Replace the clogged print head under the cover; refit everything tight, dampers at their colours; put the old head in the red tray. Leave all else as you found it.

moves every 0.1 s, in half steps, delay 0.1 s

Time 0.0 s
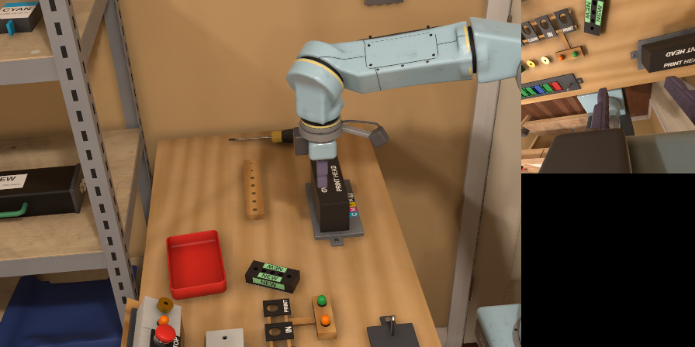C535 R515676488500600499494501600072e595621478

hold
R500496500
R500486500e500484500
R500470500e500468500
R500458500e500458500
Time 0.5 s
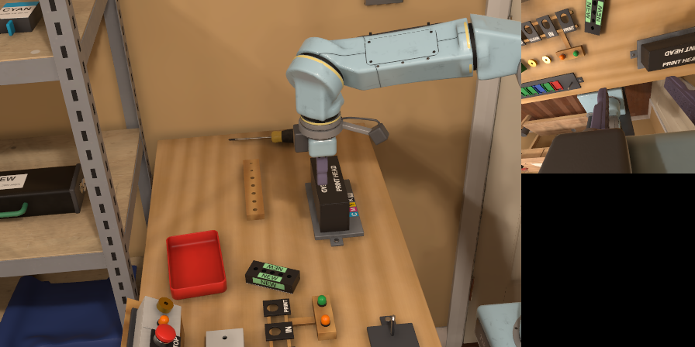C535 R515673488500600499494501600072e595618478

R500450500e500458500
R500448500e500458500
R500456500e500460500
R500462500e500460500
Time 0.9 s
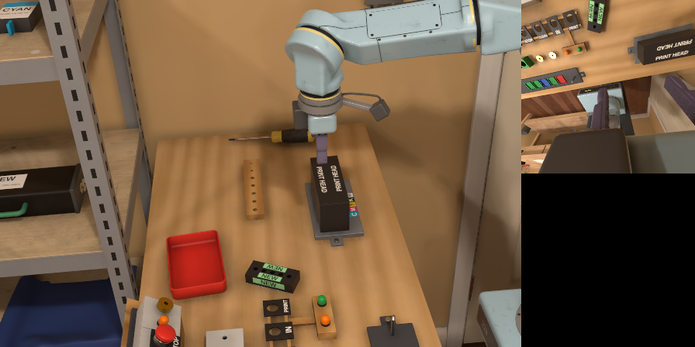C535 R515662488500600499494501600072e595609478

R500460500e500458500
R500458500e500458500
R500460500e500460500
R500462500e500460500
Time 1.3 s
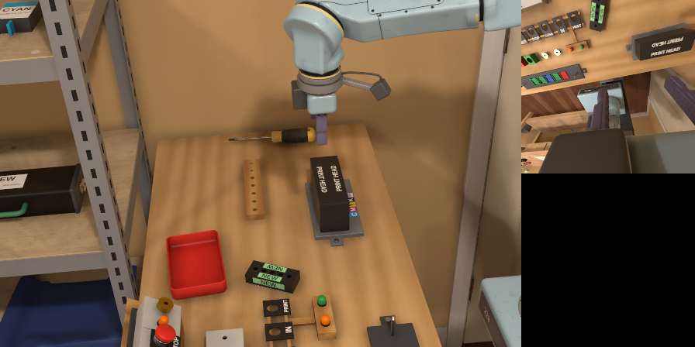C535 R515653488500600499494501600072e595600478

R500462500e500460500
R500468500e500460500
R500480500e498466500
hold
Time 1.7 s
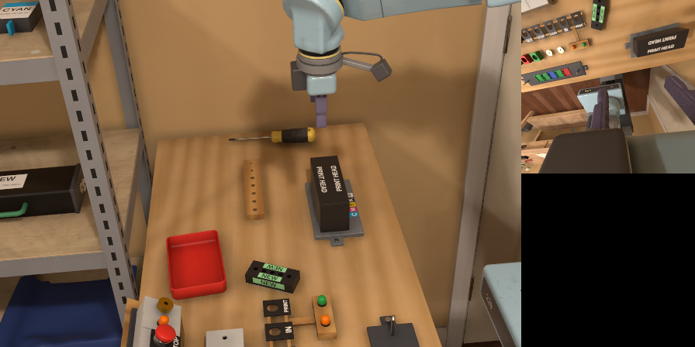C535 R515646488500600499494501600072e595592478

hold
hold
hold
R500498500
B500498500
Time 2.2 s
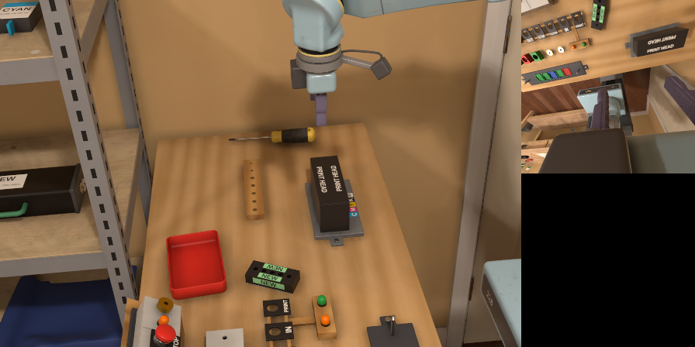C535 R515646488500600499494501600072e595591478

B500489500
B500475500
B500461500
B500451500
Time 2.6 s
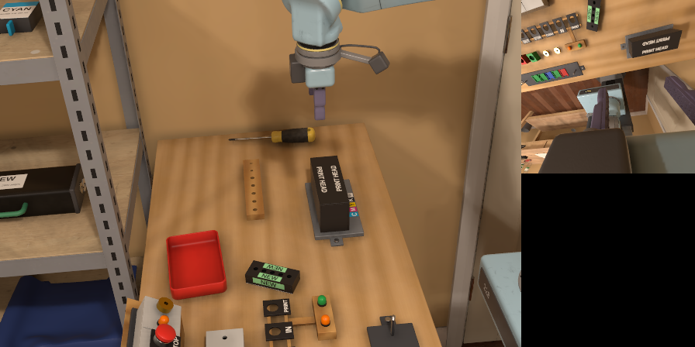C535 R514646497500600499494501600072e595591488

B500445500
B501443500
B501447500
B500453500
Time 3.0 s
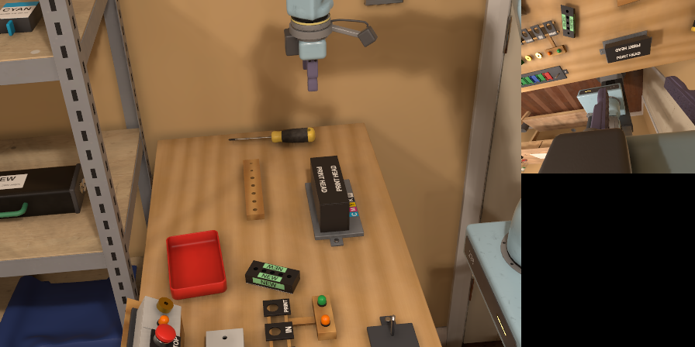C535 R513646524500600499494501600072e593591512

B500464500
B500478500
hold
hold
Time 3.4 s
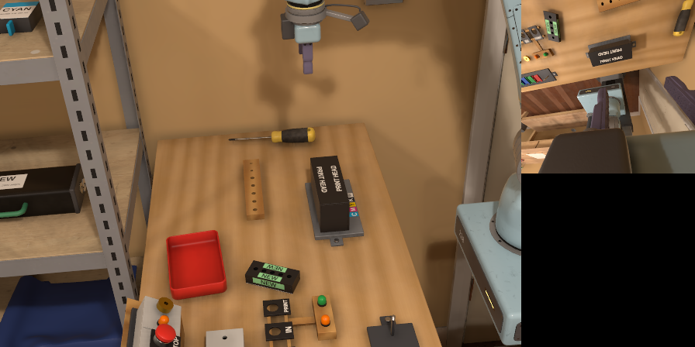C535 R512646533500600499494501600072e593591523

hold
hold
hold
hold
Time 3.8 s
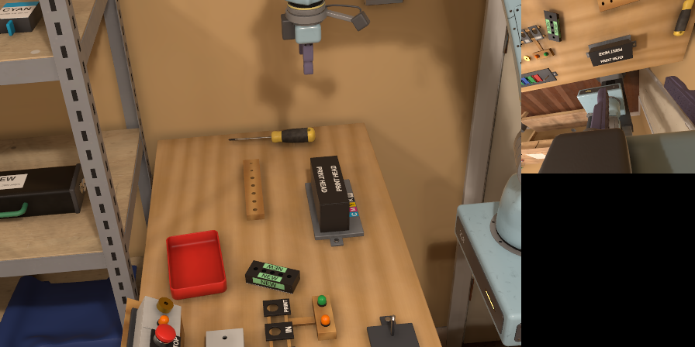C535 R512646532500600499494501600072e593591522

hold
R500504502500496500500
R500514504502490500500
R501528508502480498500
R501540512502470498500
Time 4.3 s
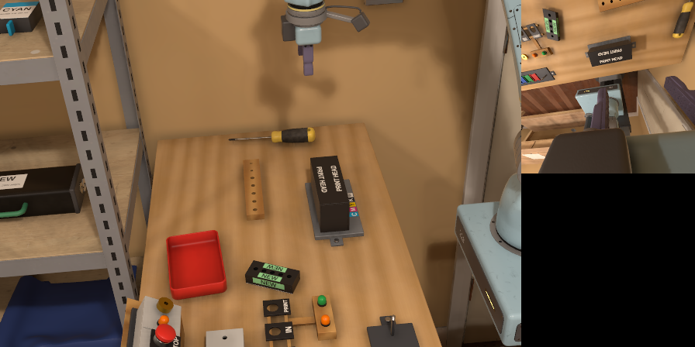C535 R512648532500600500489500599072e592592523

R503554516502462498500
R507562516504454498500e493502516
R509570515504448496500e493504520
R513576517502442496500e491504519
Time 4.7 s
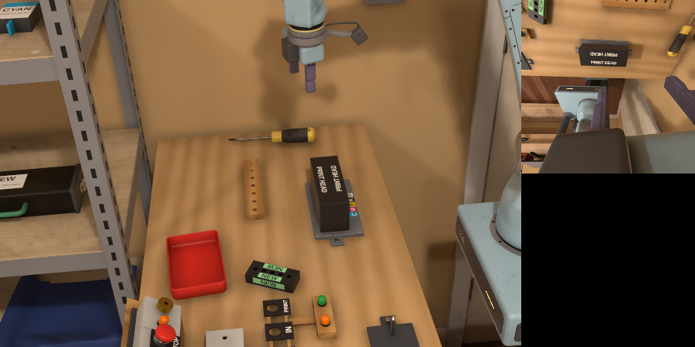C535 R513661536502600503458498591072e590592526

R517580513500436496500e491504519
R521580509500434498500e493504520
R524578506498434498500e495504520
R528572504496436498500e497504520
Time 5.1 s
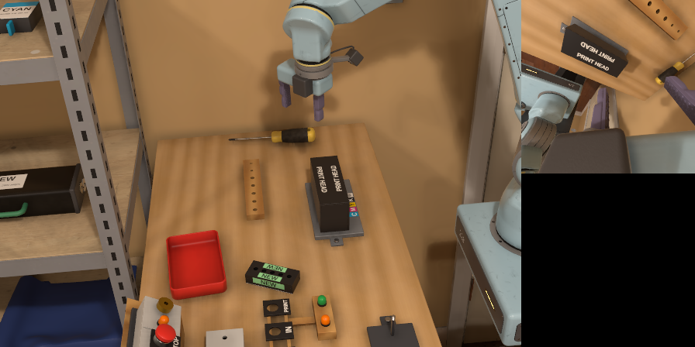C535 R518681539503600504417500556072e588593530

R530568500496438500500e497504520
R530562498496442502500e499504520
R528552496496448502500e499504518
R524540495496458500500
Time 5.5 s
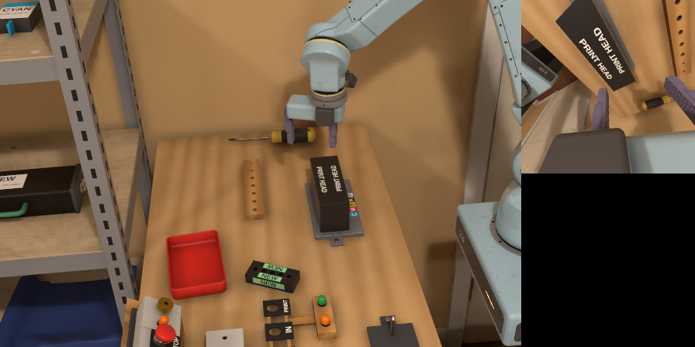C535 R524694539501600502401501515072e588594534

R520534495496466500500
R516524495498476502500
R510512497498484502500
R504504498
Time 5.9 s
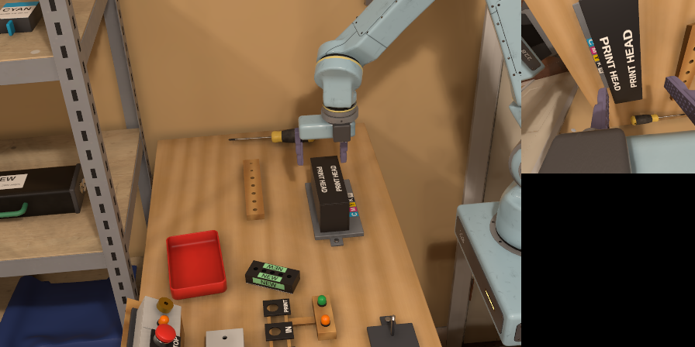C535 R527700537500600500400500495072e588595536

hold
hold
hold
hold
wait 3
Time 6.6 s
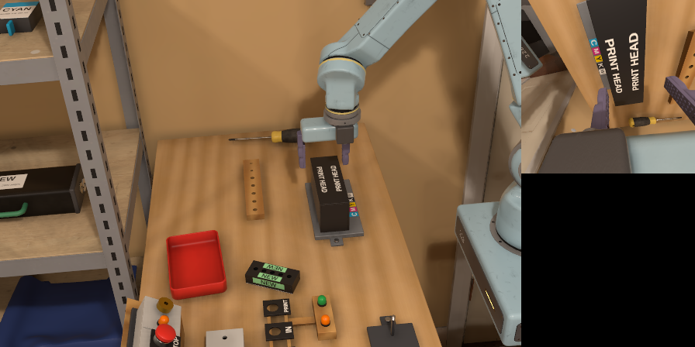C535 R527700537500600500400500495072e588595536

hold
R507516490
R513532479
R511542479
R505546488
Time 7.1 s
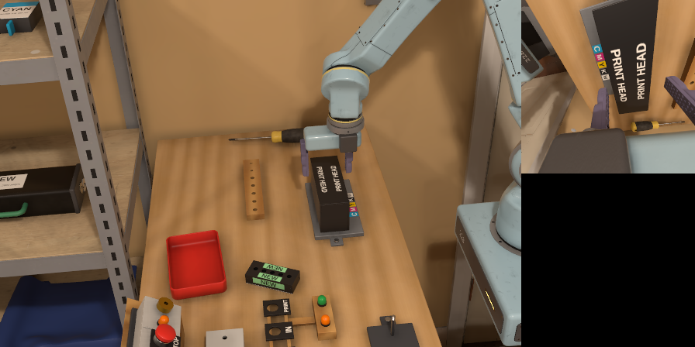C535 R529706534500600500400500495072e585596536

R500540496
R496530498
R492522499
R490518499
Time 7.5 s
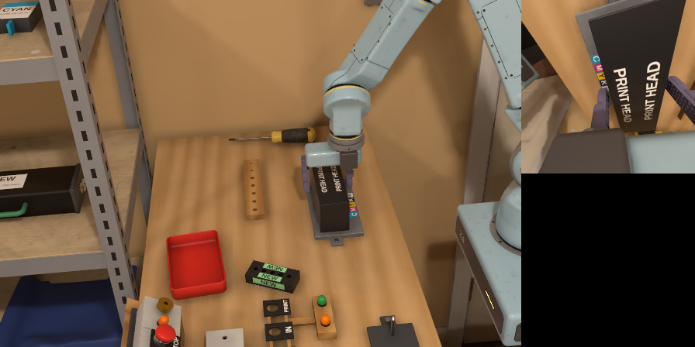C535 R528713534500600500400500495072e579598538

R494510500
hold
hold
R500502500500500500460
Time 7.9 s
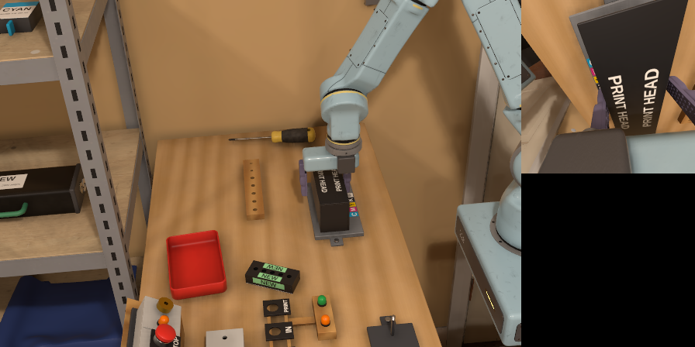C535 R528714534500600500400500495072e577599539

R500500500500500500460
R500500500500500500460
R500500500500500500460
R500500500500500500490
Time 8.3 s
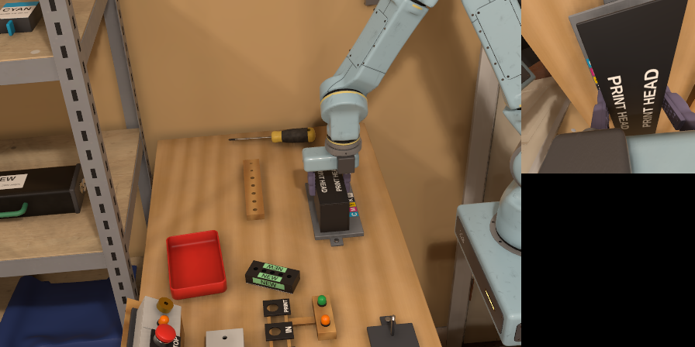C535 R527714534500600500400500495056e577599539

R500500500500500500490
R500500500500500500490
hold
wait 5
R500492500
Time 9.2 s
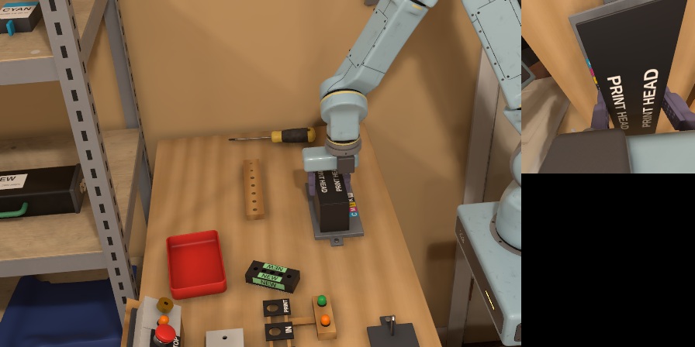C535 R527714534500600500400500495056e577599539

R500484500
R500476500
R500472500
R500456500
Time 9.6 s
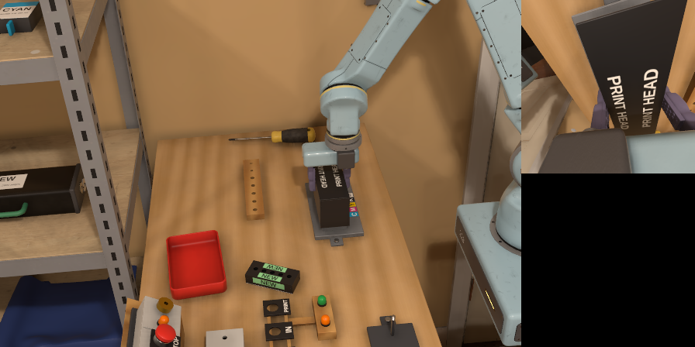C535 R527710534500600500400500495056e581597538

R500440500
R500430498
R503430488
R511452459
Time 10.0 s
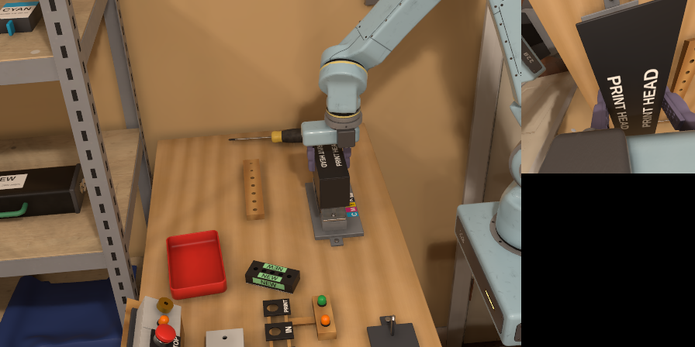C535 R528696533500600500400500495056e591593533

R521478427
R526494410
R528498408
R526500408
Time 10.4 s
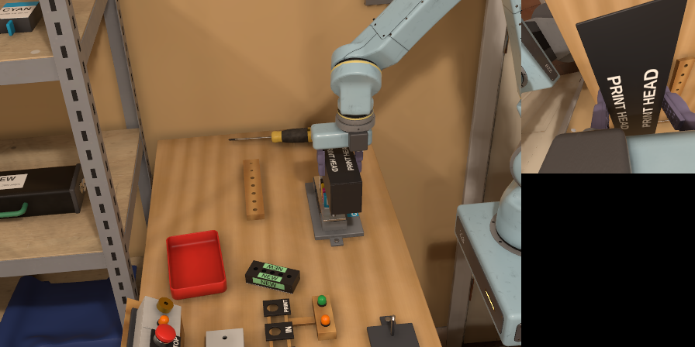C535 R533693515500600500400500495056e596591525

R526502408
R526506410
R527514412
R525536422
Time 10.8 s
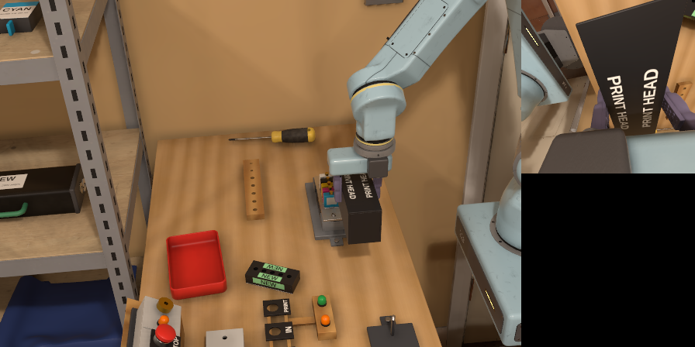C535 R540695493500600500400500495056e596591520

R520556435
R513570455e428522499
R508572471
R505560488
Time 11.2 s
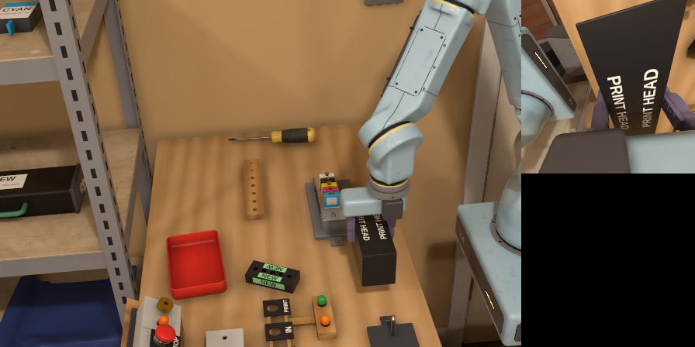C535 R542710485500600500400500495056e582595518

R504546496
R500530502
R500522500
R500512500
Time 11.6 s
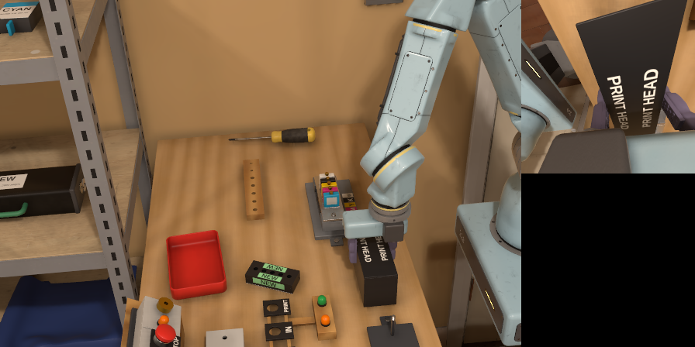C535 R542716484500600500400500495056e575598517

hold
hold
hold
R500502500500500500517
hold
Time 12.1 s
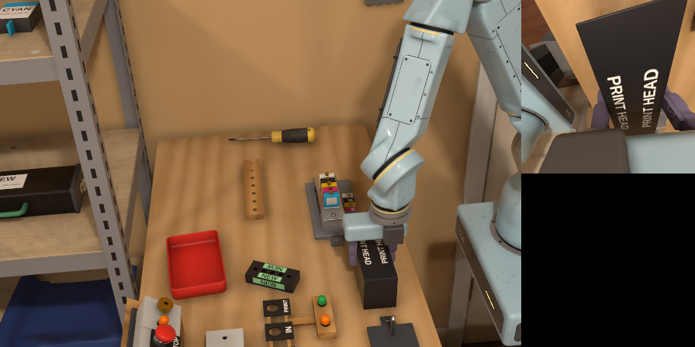C535 R542717484500600500400500495056e574598516

hold
hold
hold
R506498502
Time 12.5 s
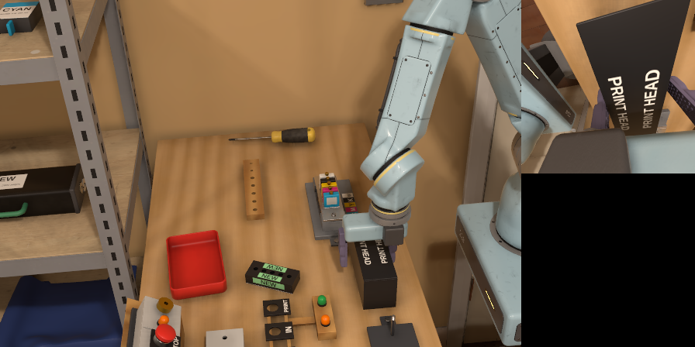C535 R542717484500600500400500495072e574598516

R512494501
R510482499
R502468500
R498452504
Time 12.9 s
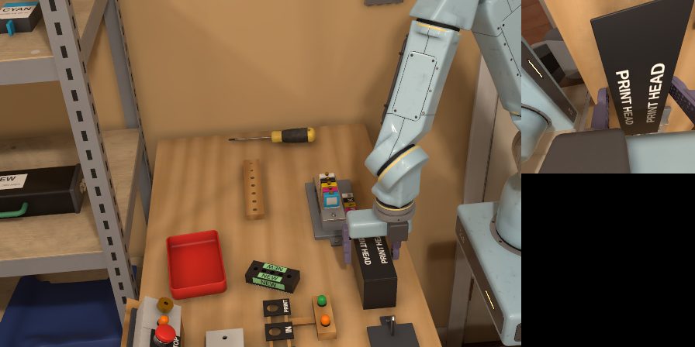C535 R544713485500600500400500495072e579596517

R493446512
R481458543
R465476576500500500470
R458488595
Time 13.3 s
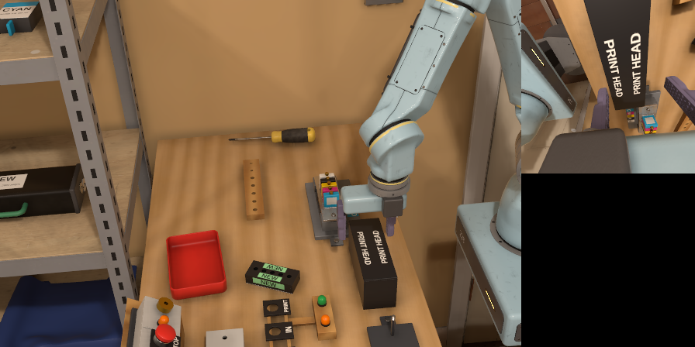C535 R540704494500600500400500495070e587593522

R458492595
R456494597
R458494595
R461496589
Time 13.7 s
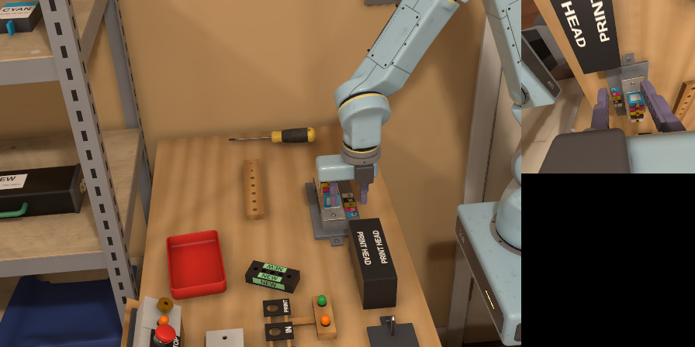C535 R531703514500600500400500495042e586594530

R467498576
R479506545
R491512517
hold
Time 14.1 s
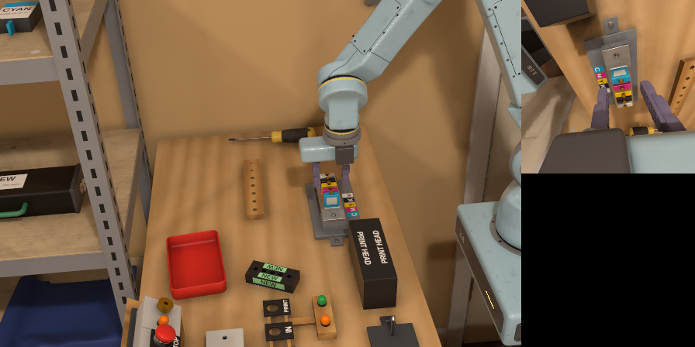C535 R526704525500600500400500494042e583596535

hold
hold
hold
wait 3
R502518502
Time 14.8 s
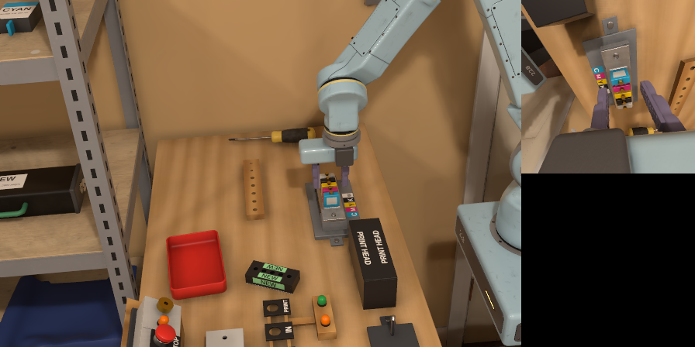C535 R526704525500600500400500495042e583596535

R502534502
R500542500
R498538498
R496530498
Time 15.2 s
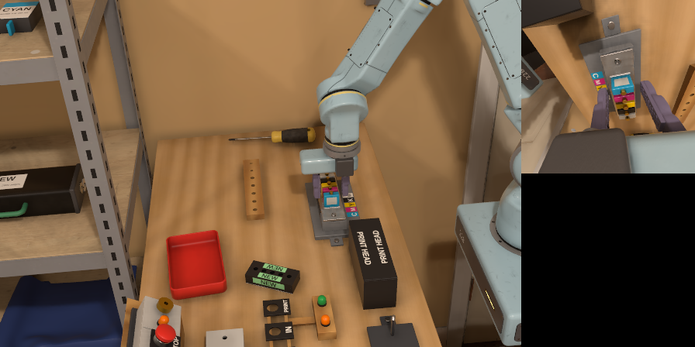C535 R526712525500600500400500495042e577599537

R492520501
R494510500
hold
hold
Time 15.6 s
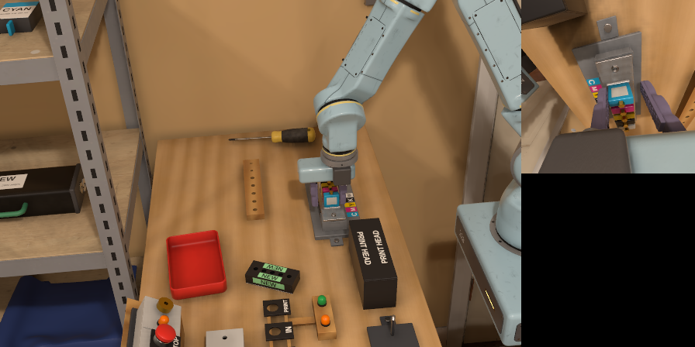C535 R525714525500600500400500495042e574600538

R500500500500502500460
R500500500500500500460
R500500500500500500460
R500500500500500500467
hold
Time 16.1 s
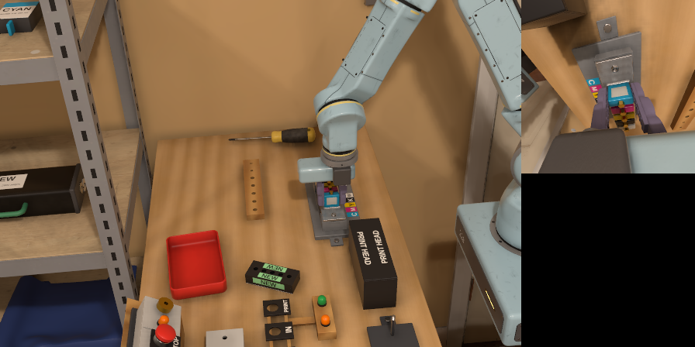C535 R525714525500600500400500495030e574600538

hold
hold
hold
R502492500
